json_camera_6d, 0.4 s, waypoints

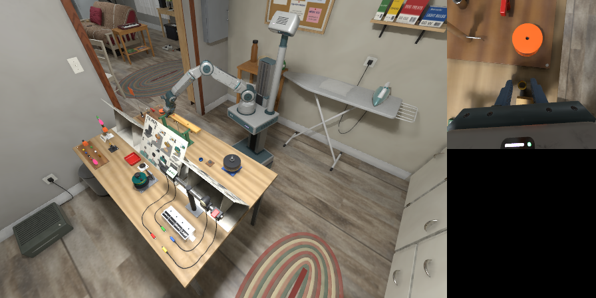R -486 -300 1639, -34 50 80, 51 -62 60, 36. Base. Camera 1811, -1 -69 -72
{"arm": {"position": [-0.486, -0.300, 1.639], "rotation": [-0.795, -0.606, 0.041, 0.505, -0.623, 0.597], "gripper": 0.036}, "base": [0.000, 0.000, 0.000]}

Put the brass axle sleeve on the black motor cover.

{"arm": {"position": [-0.487, -0.295, 1.646], "rotation": [-0.790, -0.611, 0.046, 0.513, -0.619, 0.595], "gripper": 0.036}, "base": [0.000, 0.000, 0.001]}
